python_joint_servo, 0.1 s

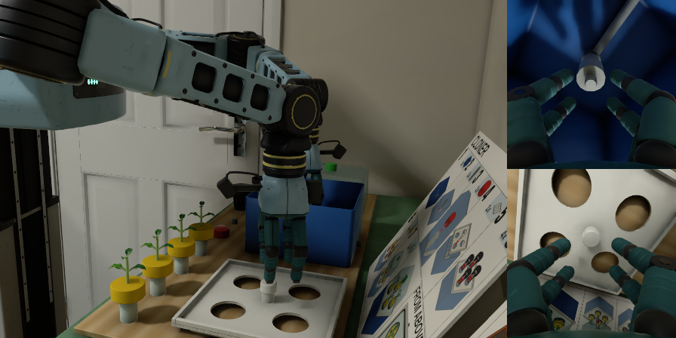R joints 90 47 -106 95 -91 74 124, 497 -221 941, 0 0 -100, -25 97 0, 43, tips 19 -30 131, 19 29 131, -19 29 131, -19 -29 131. L joints 89 17 -105 79 -88 75 -2, 506 41 942, -1 0 -100, 43 -90 0, 38, tips 18 27 131, 19 -27 131, -19 -27 131, -19 27 131. Torso joints 766. Base. Camera 554 -832 1219, -16 96 -22, 99 17 3
right.servo_j([1.574, 0.821, -1.852, 1.656, -1.596, 1.291, 2.159])
right.gripper.move(0.043)
right.move_thumb(0.019, -0.030, 0.131)
right.move_index(0.019, 0.029, 0.131)
right.move_middle(-0.019, 0.029, 0.131)
right.move_ring(-0.019, -0.029, 0.131)
left.servo_j([1.552, 0.288, -1.827, 1.372, -1.535, 1.310, -0.039])
left.gripper.move(0.038)
left.move_thumb(0.018, 0.027, 0.131)
left.move_index(0.019, -0.027, 0.131)
left.move_middle(-0.019, -0.027, 0.131)
left.move_ring(-0.019, 0.027, 0.131)
torso.move(0.766)
base.move(0.000, 0.000, 0.000)

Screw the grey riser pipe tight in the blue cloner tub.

right.move_index(0.019, 0.030, 0.132)
right.move_middle(-0.019, 0.030, 0.132)
right.move_ring(-0.019, -0.030, 0.132)
left.servo_j([1.550, 0.286, -1.828, 1.369, -1.535, 1.309, 0.013])
left.move_thumb(0.018, 0.028, 0.131)
left.move_middle(-0.019, -0.026, 0.131)
left.move_ring(-0.019, 0.026, 0.131)
